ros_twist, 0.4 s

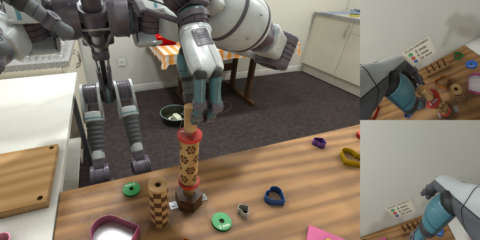R 652 -79 467, 35 69 -63, 90 -43 4, 119, tips 21 -14 152, 30 130 154, 6 130 155. L 638 173 300, 0 -1 -100, -100 -8 0, 24, tips 21 -36 153, 34 -81 155, 9 -80 154. Camera 1022 5 539, -80 28 -54, 32 95 1

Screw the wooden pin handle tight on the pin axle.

right_twist: {linear: {x: 0.000, y: 0.000, z: 0.000}, angular: {x: 0.00, y: 0.00, z: 0.00}}
right_gripper: {position: 0.119}
right_thumb: {thumb_x: 0.000, thumb_y: 0.000, thumb_z: 0.000}
right_index: {index_x: 0.000, index_y: 0.000, index_z: 0.000}
right_middle: {middle_x: 0.000, middle_y: 0.000, middle_z: 0.000}
left_twist: {linear: {x: 0.000, y: 0.000, z: 0.001}, angular: {x: 0.00, y: 0.00, z: 0.06}}
left_gripper: {position: 0.018}
left_thumb: {thumb_x: 0.002, thumb_y: -0.006, thumb_z: -0.002}
left_index: {index_x: -0.001, index_y: 0.004, index_z: -0.002}
left_middle: {middle_x: 0.000, middle_y: 0.002, middle_z: -0.002}
